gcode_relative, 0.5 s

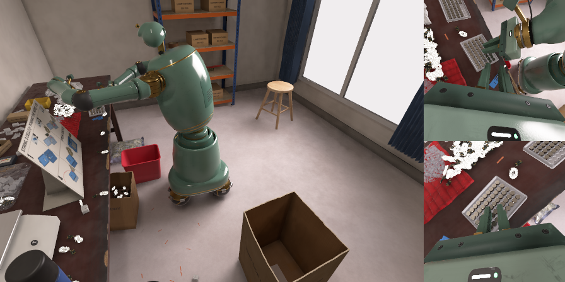R 633 104 753, 71 5 -70, 6 -100 0, 14. L 602 212 856, -1 -71 -71, -100 1 0, 18. Base. Camera -431 1236 1450, 20 -78 -59, -97 -24 0

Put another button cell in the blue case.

T1 G91 G1 X23.3 Y2.0 Z-7.9
